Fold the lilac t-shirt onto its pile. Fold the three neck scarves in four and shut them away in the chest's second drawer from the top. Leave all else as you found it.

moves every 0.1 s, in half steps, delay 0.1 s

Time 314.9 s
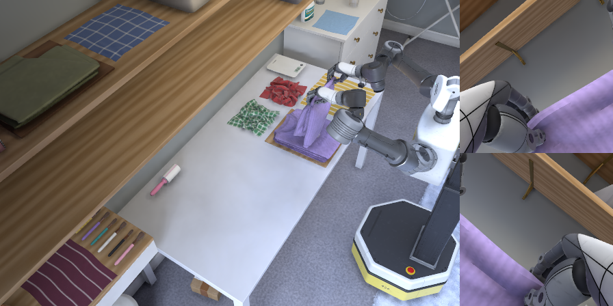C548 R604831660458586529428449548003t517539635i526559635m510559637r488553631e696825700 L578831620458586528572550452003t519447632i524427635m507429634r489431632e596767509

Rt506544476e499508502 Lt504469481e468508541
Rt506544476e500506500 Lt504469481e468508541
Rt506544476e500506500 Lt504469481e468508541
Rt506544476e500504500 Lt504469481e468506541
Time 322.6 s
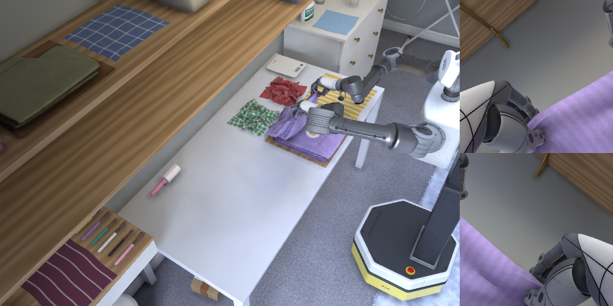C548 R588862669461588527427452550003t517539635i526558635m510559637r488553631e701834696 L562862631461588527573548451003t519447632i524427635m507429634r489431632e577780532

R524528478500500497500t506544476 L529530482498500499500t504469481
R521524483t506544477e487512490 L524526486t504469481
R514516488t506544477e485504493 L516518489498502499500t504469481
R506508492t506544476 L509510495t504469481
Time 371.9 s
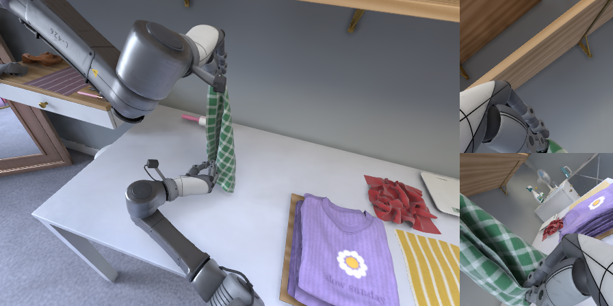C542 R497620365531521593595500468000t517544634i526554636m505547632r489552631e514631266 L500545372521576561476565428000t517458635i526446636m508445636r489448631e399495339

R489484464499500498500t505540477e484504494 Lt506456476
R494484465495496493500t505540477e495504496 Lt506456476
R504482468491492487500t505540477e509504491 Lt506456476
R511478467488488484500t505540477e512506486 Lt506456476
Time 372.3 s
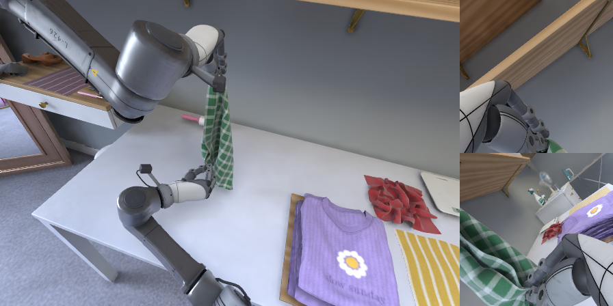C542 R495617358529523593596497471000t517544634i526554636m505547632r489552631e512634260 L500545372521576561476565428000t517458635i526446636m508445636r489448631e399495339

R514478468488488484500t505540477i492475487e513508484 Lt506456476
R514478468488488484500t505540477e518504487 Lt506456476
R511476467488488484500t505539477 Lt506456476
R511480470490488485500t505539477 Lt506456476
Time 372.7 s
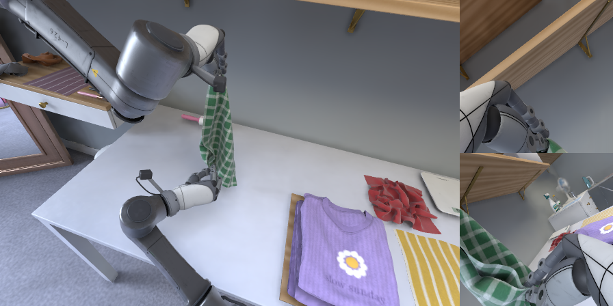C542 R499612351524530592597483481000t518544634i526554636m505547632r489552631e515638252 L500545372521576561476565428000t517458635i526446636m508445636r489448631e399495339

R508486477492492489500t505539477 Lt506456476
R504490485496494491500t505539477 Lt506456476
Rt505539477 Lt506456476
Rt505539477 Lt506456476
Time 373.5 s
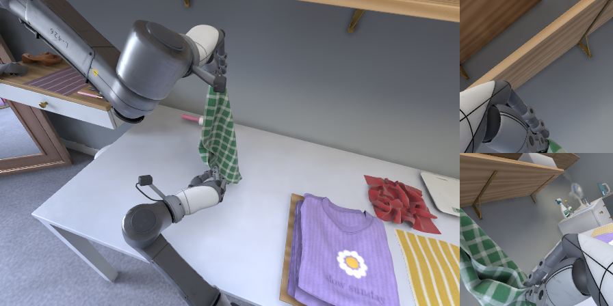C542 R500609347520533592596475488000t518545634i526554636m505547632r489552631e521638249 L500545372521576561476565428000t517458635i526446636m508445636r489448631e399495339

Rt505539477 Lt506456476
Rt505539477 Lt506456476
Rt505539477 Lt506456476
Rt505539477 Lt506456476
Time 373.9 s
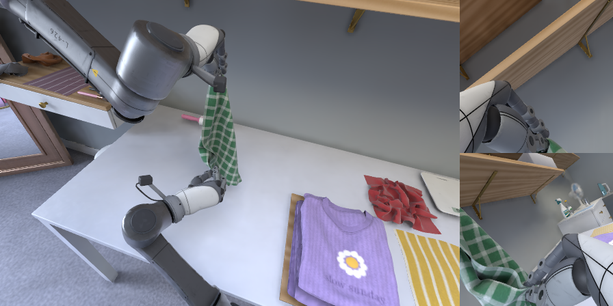C542 R500609347521533592596475487000t518545634i526554636m505547632r489552631e521638249 L500545372521576561476565428000t517458635i526446636m508445636r489448631e399495339

Rt505539477 Lt506456476
Rt505539477 Lt506456476
R499500496499500498500t505539477 Lt506456476
R509496496497498495500t505539477 Lt506456476
R522494497494494492500t505539477 Lt506456476
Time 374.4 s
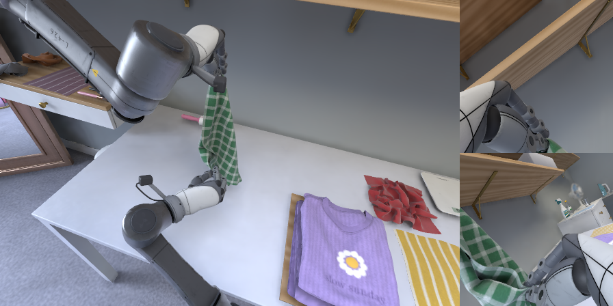C542 R501609347521534592596475488000t518545634i526554636m505547632r489552631e521638249 L500545372521576561476565428000t517458635i526446636m508445636r489448631e399495339

R538490495492492489500t505539477 Lt506456476
R547486494491490487500t505539477e563482512 Lt506456476
R550486494488488486500t505539478e570480512 Lt506456476
R550484494487488485500t505539478e569478510 Lt506456476
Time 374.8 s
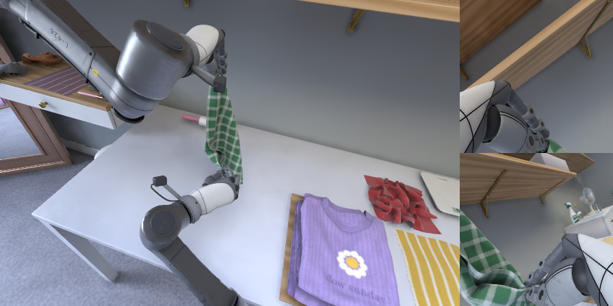C542 R510607347517539590594467496000t518545634i526554636m505547632r489552631e530637247 L500545372521576561476565428000t517458635i526446636m508445636r489448631e399495339

R550484494490490485500t505539478e567474508 Lt506456476
R550484494490490485500t505539478 Lt506456476
R550484494490490485500t505539478 Lt506456476
R548484495490490485500t505539478 Lt506456476
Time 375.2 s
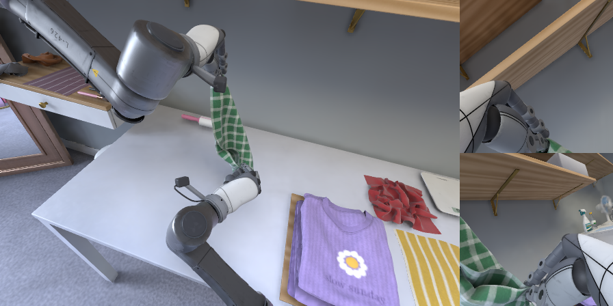C542 R522603346514546588590457508000t518545634i527555636m505547632r489552631e545634244 L500545372521576561476565428000t517458635i526446636m508445636r489448631e399495339

R548484498491490487500t505538478e566464510 Lt506456476
R546482499491490487500t505538478e564460511 Lt506456476
R546482499489492488500t505538478e560460509 Lt506456476
R546482499489492488500t505538478e557458508 Lt506456476
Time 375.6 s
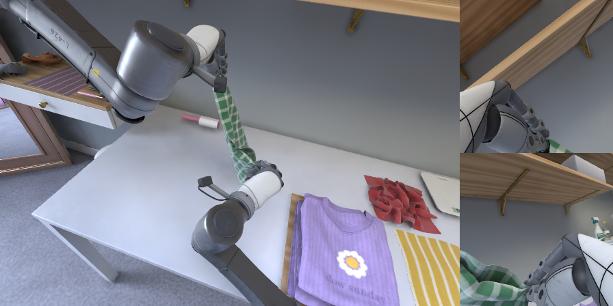C542 R534600346512552585585450518000t518546634i527555636m505547632r489552631e558628241 L500545372521576561476565428000t517458635i526446636m508445636r489448631e399495339

R547482501492490489500t505538478e558456505 Lt506456476
R544484500492490489500t505538478e553456506 Lt506456476
R535486497493494490500t505538478e541462510 Lt506456476
R522490497495496493500t505538478 Lt506456476
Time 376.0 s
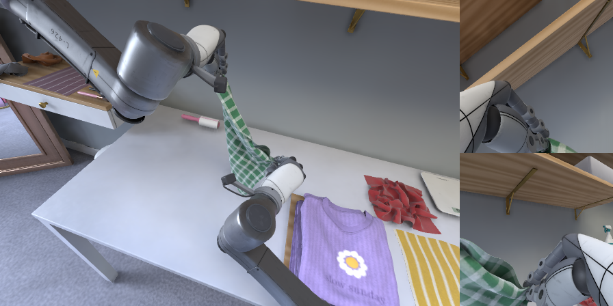C542 R545596347511557582579445527000t518546634i527555636m505547632r489552631e571620237 L501545372521576561476565428000t517458635i526446636m508445636r489448631e399495339

R508496497t505538478 Lt506456476
Rt505538478 Lt506456476
R494502499500500497500t505538478 Lt506456476
Rt505538478 Lt506456476
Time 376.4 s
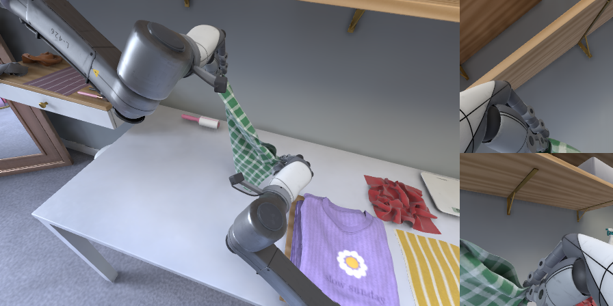C542 R547595347511558581578445529000t518546634i527555636m505547632r489552631e575617235 L501545372521576561476565428000t517458635i526446636m508445636r489448631e399495339

Rt505537479i492475487 Lt506456476
R495502496t503530485i493480490m501496498 Lt506456476
R498504497t502522490i495484493m501498499 Lt506456476
R499508496t502517493i495486494m501499500 Lt506456476
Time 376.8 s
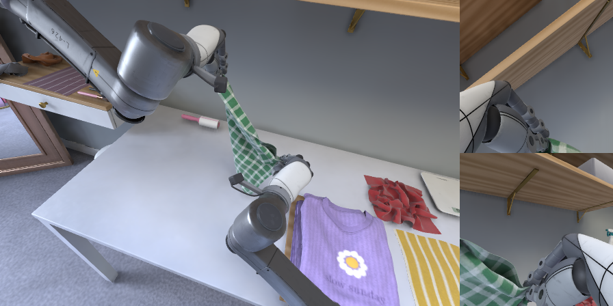C542 R547595347511557581578444529000t518546634i527555636m506548633r489552631e575617235 L501545372521576561476565428000t517458635i526446636m508445636r489448631e399495339

R501510494t501514495i494488496 Lt506456476
R501508494t501512496i493490496m500499500 Lt506456476
R501508494t501511496i496489496 Lt506456476
R501508494t501510496 Lt506456476
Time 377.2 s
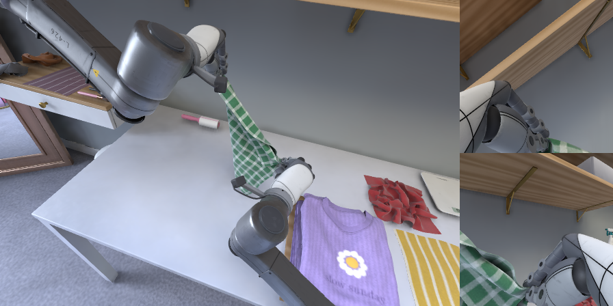C542 R549597346511557581578444529000t518545634i527555636m506548634r489552631e575617233 L501545372521576561476565428000t517458635i526446636m508445636r489448631e399495339

R501506494t501509497i497491497 Lt506456476
Rt501509498 Lt506456476
Rt501508498m500501501 Lt506456476
Rt501508498 Lt506456476
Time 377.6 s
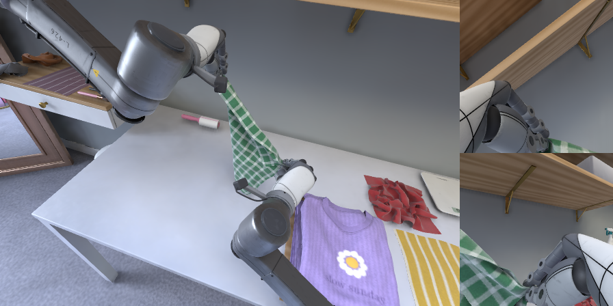C542 R550597346511557581578444529000t518545634i527556636m506548634r489552631e576617231 L501545372521576561476565428000t517458635i526446636m508445636r489448631e399495339

Rt501508497 Lt506456476
Rt501508497 Lt506456476
Rt501508497 Lt506456476
R493504497t501508498 Lt506456476
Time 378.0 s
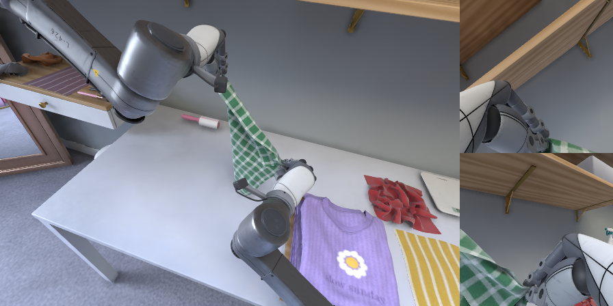C542 R550597346511557581578444529000t518545634i527556636m506548634r489552631e576617231 L501545372521576561476565428000t517458635i526446636m508445636r489448631e399495339

R492504499t501508498 Lt506456476
R492504499t501508498 Lt506456476
Rt501508497 Lt506456476
Rt501508497 Lt506456476
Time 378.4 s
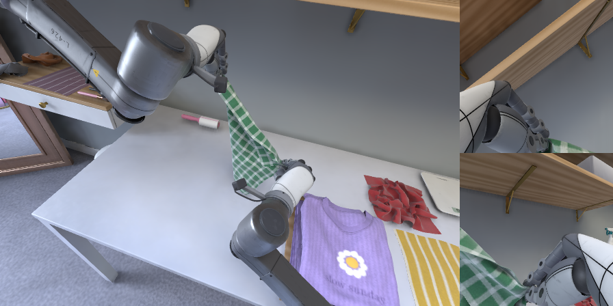C542 R549598346511557581578444529000t518545635i527556636m506548634r489552631e575617231 L501545372521576561476565428000t517458635i526446636m508445636r489448631e399495339

Rt501508497 Lt506456476
Rt501508497 Lt506456476
Rt501508497i497491497 Lt506456476
Rt501508497 Lt506456476
Rt501508498 Lt506456476
R495502496t501508498 Lt506456476
R497504495 Lt506456476
R499506496t501508497 Lt506456476
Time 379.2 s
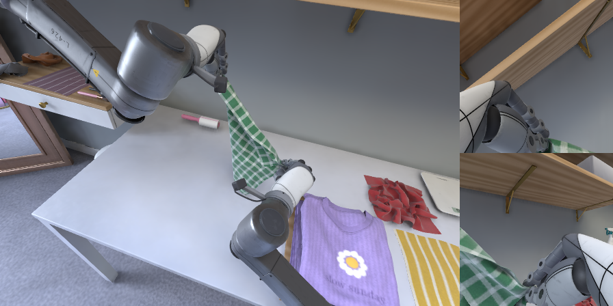C542 R549598346511557581578444529000t517544635i527555636m506548634r489552631e575617231 L501545372521576561476565428000t517458635i526446636m508445636r489448631e399495339

R501506494t501508497 Lt506456476
R501506494t501508497 Lt506456476
R499508496t501508497 Lt506456476
R499508496 Lt506456476
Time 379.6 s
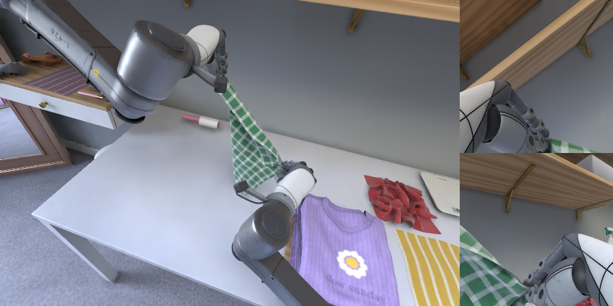C542 R550599345511557581578444529000t517544634i527555636m506548634r489552631e576617229 L501545372521576561476565428000t517458635i526446636m508445636r489448631e399495339

R499506496t501508498 Lt506456476
R499506496t501508498 Lt506456476
Lt506456476
Rt501508497 Lt506456476
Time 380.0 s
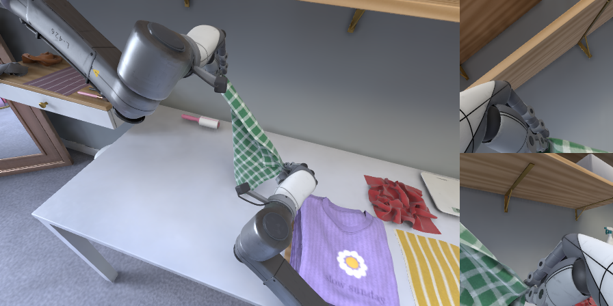C542 R551600345511557581578444529000t517544635i527555636m506548634r489552631e576617228 L501545372521576561476565428000t517458635i526446636m508445637r489448631e399495339

Rt501508497 Lt506456476
Rt501508497 Lt506456476
Lt506456476
Lt506456476
Rt501508498 Lt506456476
R493502497t500504499i497496499m500505502r500504501 Lt506456476
R492500499t498491500i499511501m501518502r500512501 Lt506456476
R488496501t497480500i499519501m501529502r500523501 Lt506456476
R487492502t497479499i501523499m500522500r500523499e499490547 Lt506456476
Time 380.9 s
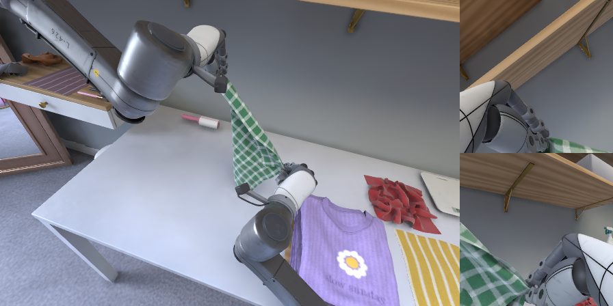C542 R551600345511557581578444529000t517542635i526557636m506554635r489556632e576617228 L501545372521576561476565428000t517458635i526446636m508445636r489448631e399495339

R487492502i499517497m500515499r500515499 Lt506456476
R487492502r500508499 Lt506456476
R487492502m500504500 Lt506456476
Lt506456476
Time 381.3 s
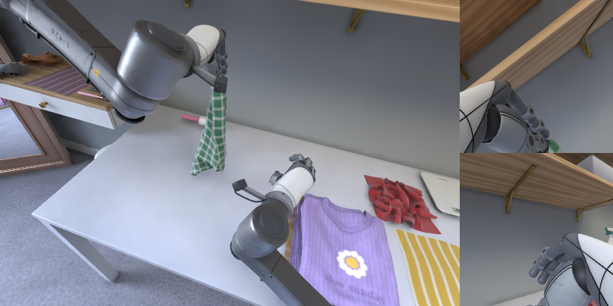C542 R549598346511557581578444529041t514522634i525580635m507579635r489579632e575617231 L501545372521576561476565428000t517458635i526446636m508445636r489448631e399495339

R493498500 Lt506456476
Lt506456476
Lt506456476
Lt506456476
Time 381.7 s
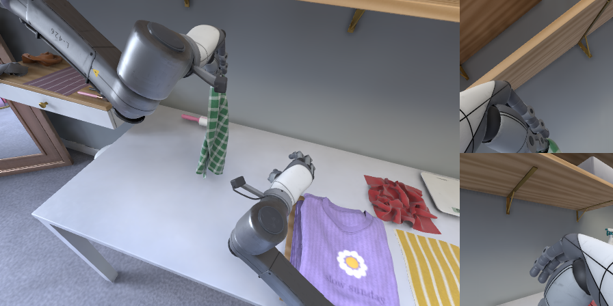C542 R548597346511557581578444529043t514521634i525581635m507580635r489581631e575617233 L501545372521576561476565428000t517458635i526446636m508445636r489448631e399495339

Lt506456476
R492504496 L499500496500500503500t506456476
R489508491500500500500 L499500496499498506500t506456476
R484512484 L497498495500498510500t506456476
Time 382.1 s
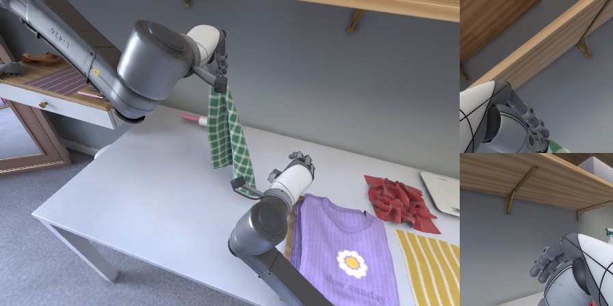C542 R548597346511557581578444529043t514521634i525581635m507580635r489581631e575617232 L500545372520576561475564428000t517458635i526446636m508445636r489448631e399495339

R479516478501500502500 L495496496500498517500t506456476
R474520474501502502500 L494496499498498521500t506456476
R474520474 L495498496498498521500t506456476
R474522474503500500500e488506514 L493498497499498523500t506456476e524506503
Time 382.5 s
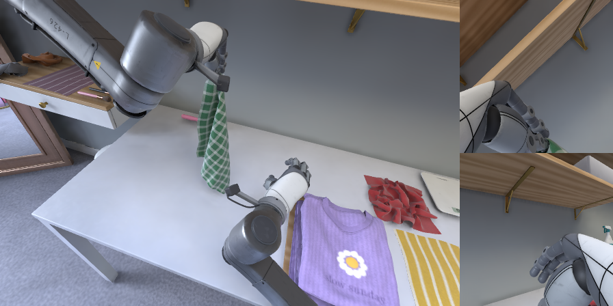C542 R544601341511557581579445528043t514521634i525581635m507580635r489581631e571622229 L499544373508579561467560427000t517458635i526446636m508445637r489448631e401491337

R474522474503500500500e489506513 L494496499499496523500t506456476
R474522474501502502500e486508515 L496496498499496520500t506456476
R474520474 L494498499499498520500t506456476
R474522474503500500500 L493498500499498523500t506456476
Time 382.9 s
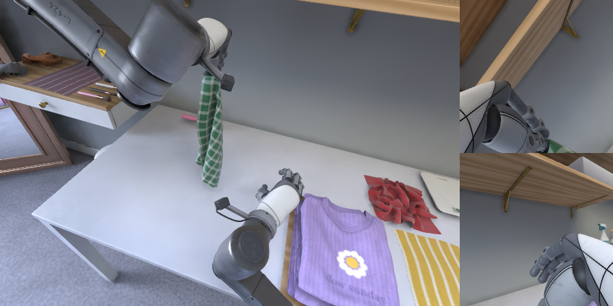C542 R540604337511556582580446526043t514521634i525581635m507580635r489581631e569624226 L497544374495579561460555426000t517457635i526446636m508445637r489448631e403487334

R471522474503500500500 L493498497499496523500t506456476
R473522473501500502500 L495496496498496521500t506456476
R474522474501502502500 L493498497498498521500t506456476
R475520476e491506519 L494498499499498520500t506456476
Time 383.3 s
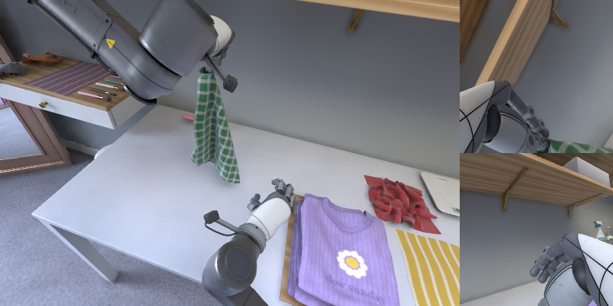C542 R536608331511555583581447524043t514521634i525581635m507580635r489581631e565627221 L495543375481577561453547425000t517457635i526446636m508445637r489448631e407483331

R479516481500500500500 L496498498500498514500t506456476
R486512488 L498500497500498510500t506456476e528524515
Lt506456476
Lt506456476
